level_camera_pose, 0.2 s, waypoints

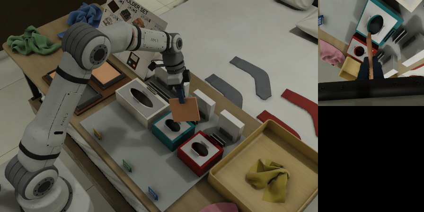R 90 922 814, 23 92 -32, 24 26 94, 7. Camera 1145, 0 76 65, 100 0 0
R522731454523592468524526594007

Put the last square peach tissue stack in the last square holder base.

R509732458535587464502537593000
